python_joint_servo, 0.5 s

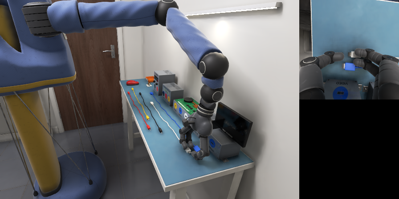R joints 96 16 113 91 64 16 83, 500 -801 12, -19 4 -98, 17 98 1, 25, tips 0 -25 158, 15 23 160, -15 23 159. Torso joints 719. Base. Camera 98 -1185 491, 44 80 -42, 88 -48 0
arm.servo_j([1.673, 0.279, 1.976, 1.587, 1.119, 0.286, 1.446])
arm.gripper.move(0.025)
arm.move_thumb(0.000, -0.025, 0.158)
arm.move_index(0.015, 0.023, 0.160)
arm.move_middle(-0.015, 0.023, 0.159)
torso.move(0.719)
base.move(0.000, 0.000, 0.000)

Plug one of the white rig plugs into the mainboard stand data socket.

arm.servo_j([1.664, 0.273, 1.965, 1.640, 1.116, 0.260, 1.403])
arm.gripper.move(0.026)
arm.move_index(0.015, 0.024, 0.161)
arm.move_middle(-0.015, 0.025, 0.161)
